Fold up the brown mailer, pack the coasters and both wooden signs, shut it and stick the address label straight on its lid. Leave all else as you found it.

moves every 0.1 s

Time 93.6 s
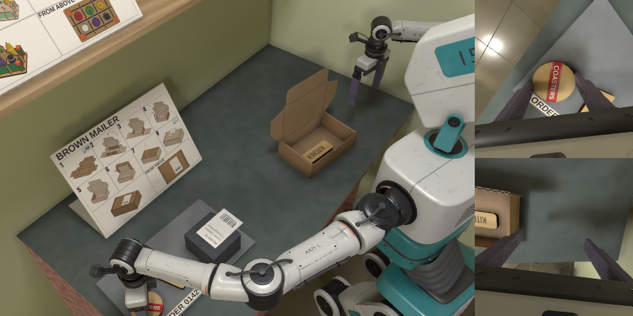C547 R613751559500600500574500567128e686682540 L441780374500600500482500598084e514709356

hold
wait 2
L499477500
L500454501
L502445502500501500500
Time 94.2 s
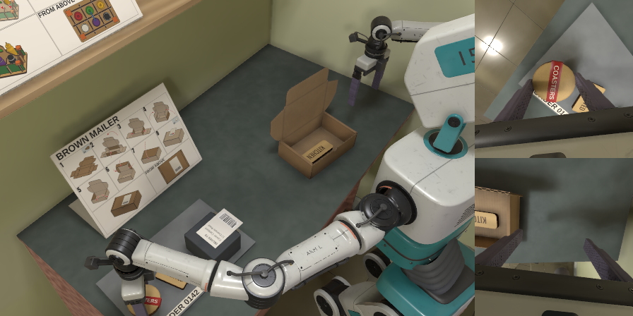C547 R613751559500600500574500567128e686682540 L441770374500600500482500598084e514708356

L506448506500502500500
L517460520499506500500
L530473534499510500500
L538486543500513499500
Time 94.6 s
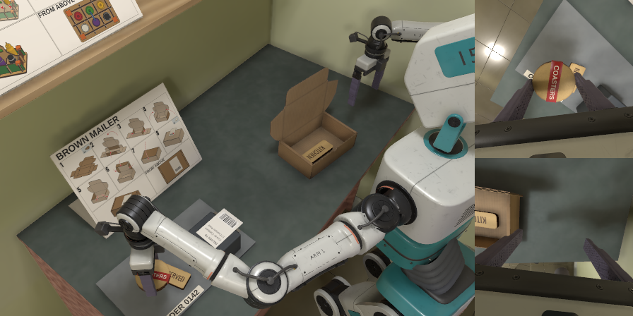C547 R613751559500600500574500567128e686682540 L450751385498600500494500600084e515707355

L541496547501514498500
L542501548500514498500
L543501548500515499500
L544500549501515499500
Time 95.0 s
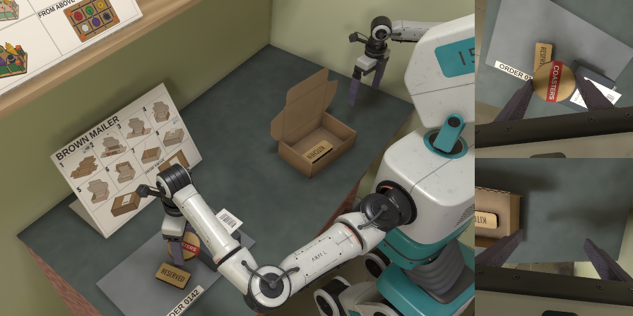C547 R613751559500600500574500567128e686682540 L468751406499600499516501599084e516708353

L544500549501515499500
L543501549501515499500
L543501550500515498500
Re499500500 L543501549500514498500e487490524
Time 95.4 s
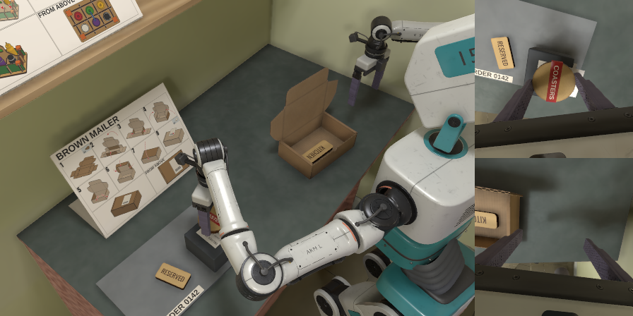C547 R613751559500600500574500567128e686682540 L487751427499600499537501593084e513706359

L543501549501514499500
L542499549501515499500
L543501548500515499500
L543501548500515499500
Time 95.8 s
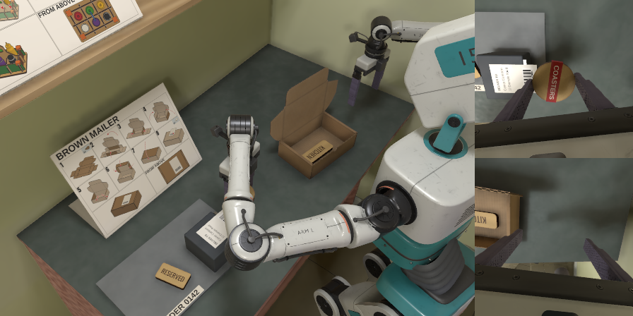C547 R613751559500600500574500567128e686682540 L503751446499600499554501584084e507701373

L542500548501514499500e491486545
L542500548501513499500e494485548
L543500548501511500500e497487551
L544501547501509500500e501489553
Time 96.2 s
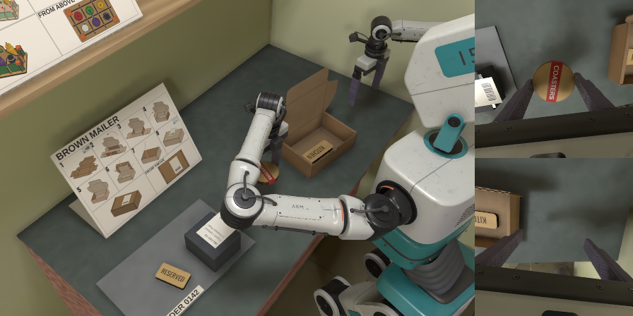C547 R613751559500600500574500567128e686682540 L524751470499600499571501570084e504695395

L544500546501506499500e506490555
L544500545501504499500e510491554
L544500545e515491554
L545500544
